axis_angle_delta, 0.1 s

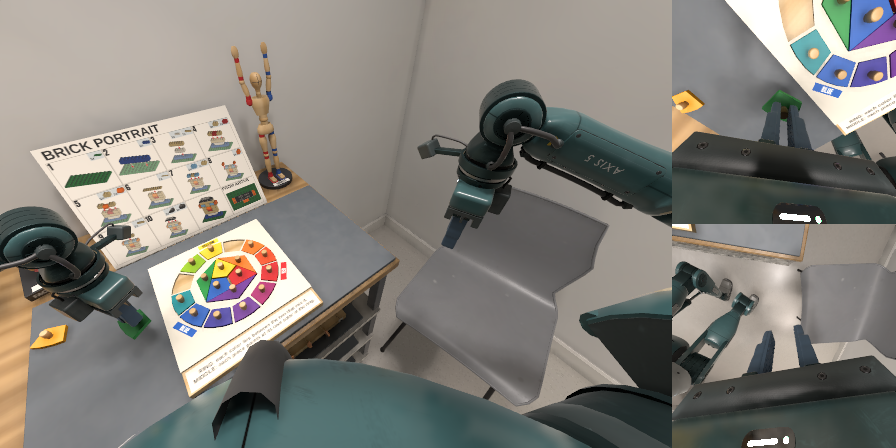R 352 -291 205, 0 0 -100, 71 -70 0, 28. L 395 293 94, -2 3 -100, -53 -85 -1, 11. Base. Camera 108 -20 531, 69 -17 -71, -24 -97 0

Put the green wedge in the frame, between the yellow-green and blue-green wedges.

right position: 0.0 0.0 0.0; rotation: 1.00 -0.02 0.06 0.1
left position: 5.5 -2.6 -0.1; rotation: 0.07 0.03 -1.00 26.5; gripper: 0.0
